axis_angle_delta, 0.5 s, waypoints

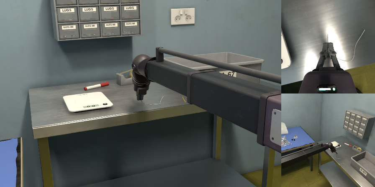R 824 -710 807, 32 -51 -79, -84 -54 1, 0. Camera 300 387 1170, 41 -87 -28, -91 -42 -3

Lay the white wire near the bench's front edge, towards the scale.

position: 0.0 1.1 -1.0; rotation: 0.88 0.48 0.00 5.0
